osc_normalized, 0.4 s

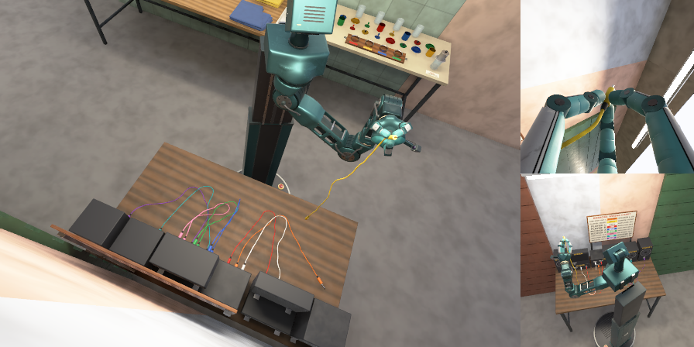R 427 181 851, 61 -47 63, -73 -4 68, 6, tips 0 -12 151, 10 6 150, -10 6 151. Base. Camera 807 -231 1374, -46 12 -88, 6 99 11

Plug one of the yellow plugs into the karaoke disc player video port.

[0.000, 0.000, 0.000, 0.000, 0.000, 0.000, 1.00, 0.000, 0.000, 0.000, 0.000, 0.000, 0.000, 0.000, 0.000, 0.000, 0.000, 0.000, 0.000]
